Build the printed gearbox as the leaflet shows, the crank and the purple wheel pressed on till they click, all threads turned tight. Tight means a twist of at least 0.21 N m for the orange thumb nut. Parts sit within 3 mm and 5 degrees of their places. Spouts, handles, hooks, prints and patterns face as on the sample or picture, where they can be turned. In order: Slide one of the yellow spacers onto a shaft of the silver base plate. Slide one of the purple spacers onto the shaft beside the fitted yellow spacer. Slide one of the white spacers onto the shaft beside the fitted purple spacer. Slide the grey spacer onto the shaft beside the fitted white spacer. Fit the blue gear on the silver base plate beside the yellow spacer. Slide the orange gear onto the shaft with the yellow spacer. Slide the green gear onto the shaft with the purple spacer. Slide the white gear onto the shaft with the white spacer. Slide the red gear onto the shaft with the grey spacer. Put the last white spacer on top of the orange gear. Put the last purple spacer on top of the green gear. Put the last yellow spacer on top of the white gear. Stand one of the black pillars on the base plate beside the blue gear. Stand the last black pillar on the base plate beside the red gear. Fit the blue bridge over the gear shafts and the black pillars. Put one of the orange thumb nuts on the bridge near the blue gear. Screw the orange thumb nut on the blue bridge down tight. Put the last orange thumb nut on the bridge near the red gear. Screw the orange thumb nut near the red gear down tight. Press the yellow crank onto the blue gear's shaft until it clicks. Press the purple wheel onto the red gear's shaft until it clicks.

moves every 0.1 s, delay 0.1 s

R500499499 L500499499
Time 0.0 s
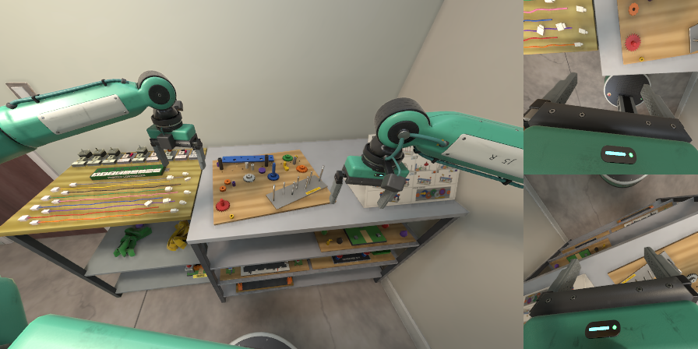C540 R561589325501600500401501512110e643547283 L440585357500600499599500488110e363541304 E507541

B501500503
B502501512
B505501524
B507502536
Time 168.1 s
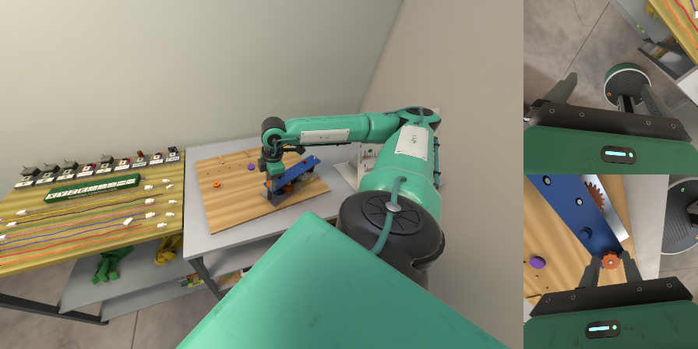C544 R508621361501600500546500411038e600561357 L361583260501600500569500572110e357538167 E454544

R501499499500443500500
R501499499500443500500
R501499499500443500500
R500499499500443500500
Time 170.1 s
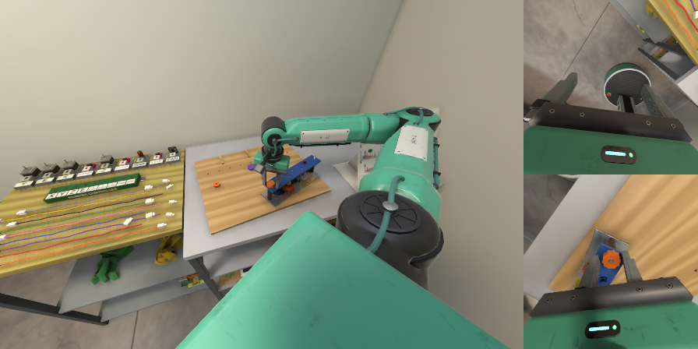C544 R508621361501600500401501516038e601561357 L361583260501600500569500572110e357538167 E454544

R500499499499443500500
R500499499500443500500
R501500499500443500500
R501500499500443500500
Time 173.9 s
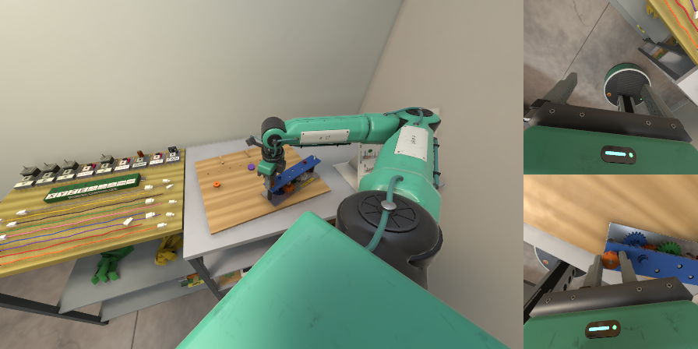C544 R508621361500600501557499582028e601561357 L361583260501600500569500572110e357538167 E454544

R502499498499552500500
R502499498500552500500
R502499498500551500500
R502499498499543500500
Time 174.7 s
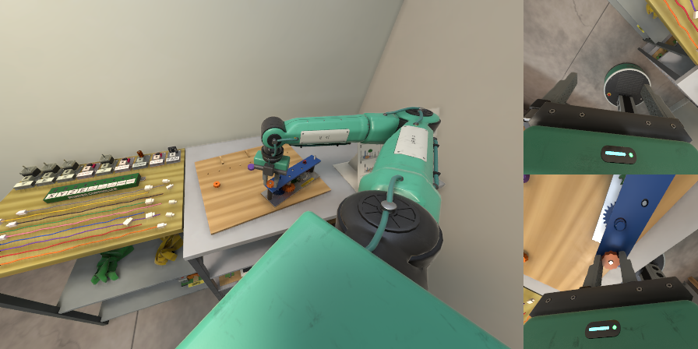C544 R508621361501600500593499464028e601561357 L361583260501600500569500572110e357538167 E454544

R501499498500509500500
hold
hold
R501499498500501500510
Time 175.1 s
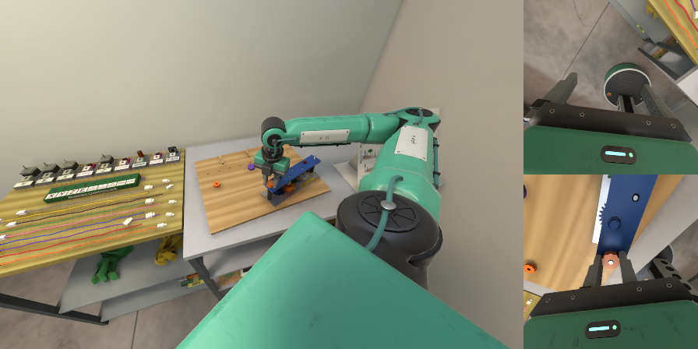C544 R508621361501600500590500455028e601561357 L361583260501600500569500572110e357538167 E454544

hold
hold
hold
hold
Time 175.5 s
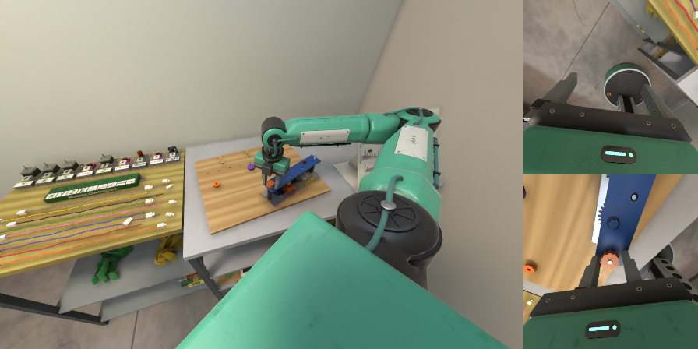C544 R508621361501600500589500455038e601561357 L361583260501600500569500572110e357538167 E454544

R500493500
R500483500500500500506
R490479502500496500500
R475483507500490500500e473500520
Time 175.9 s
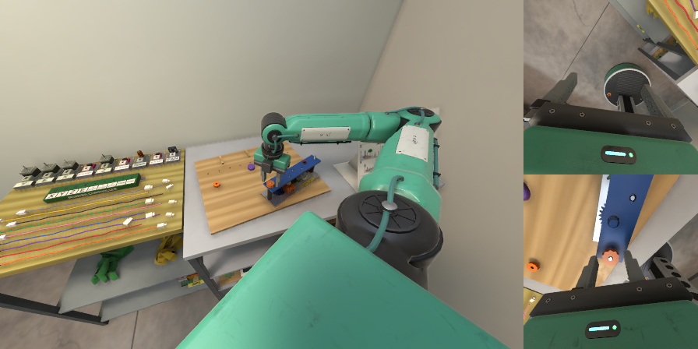C544 R506616361501600500590500456044e599561358 L361583260501600500569500572110e357538167 E454544

R462494512500485500500e459501526
R454504515500482500500
R452511515500481500500
R452512515500481500500
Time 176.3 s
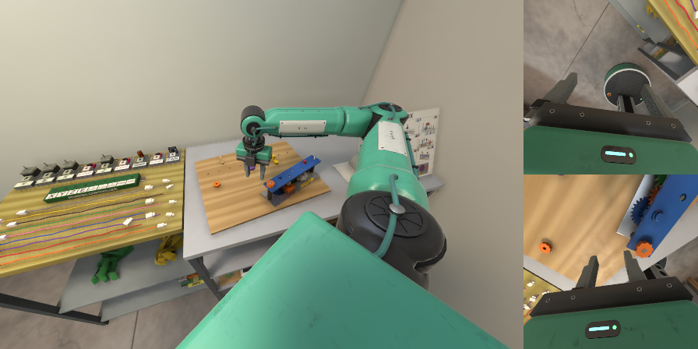C544 R491616366501600500597499476044e586562366 L361583260501600500569500572110e357538167 E454544

R453512515500481500500
R452512515500481501500
R452512515501481501500
R452513516501480501500e452507509
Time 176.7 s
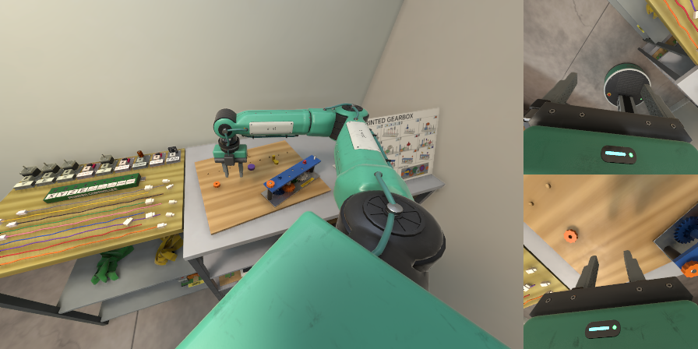C544 R470621373501600499600499504044e565566374 L361583260501600500569500572110e357538167 E454544

R456515514500482501500e455505506 Le499504502
R463518512500485501500
R475518508501490501500
R488516504501495501500
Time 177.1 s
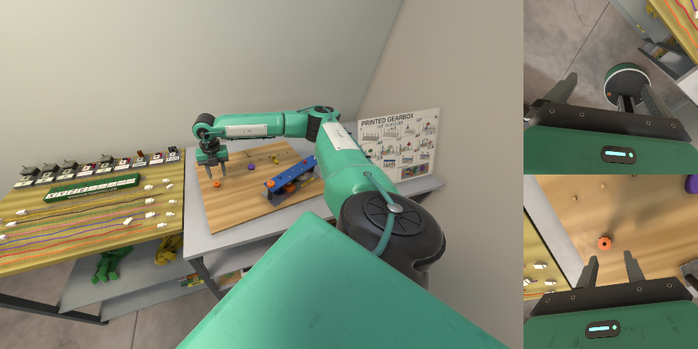C544 R453628379501600499596499528044e547568376 L361583260501600500569499572110e358538167 E454544

R498510501
hold
R501500500
hold
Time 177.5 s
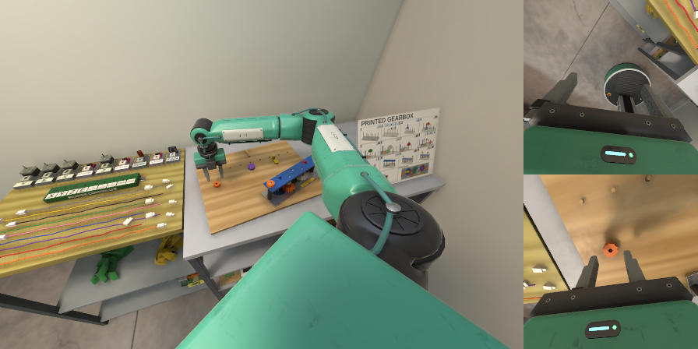C544 R451632380501600500595499531044e544570376 L361583260501600500569500572110e357538167 E454544

hold
hold
R501506499
R501513498
R501518498
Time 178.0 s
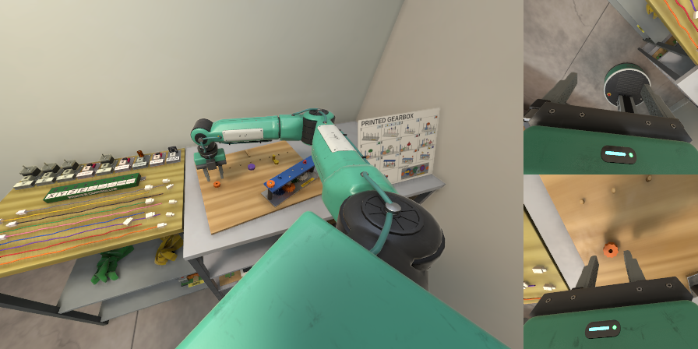C544 R451633380501600500595499531044e544571376 L361583260501600500569499572110e357538167 E454544

R501518499
R501515500
R501511499
R501506499
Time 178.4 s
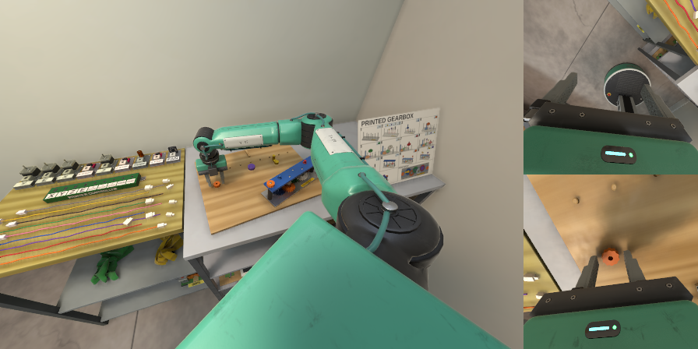C544 R451641379501600500595499531044e544574376 L361583260501600500569500572110e357538167 E454544

hold
R500500500
R500499500500500500460
R501499499500500500460
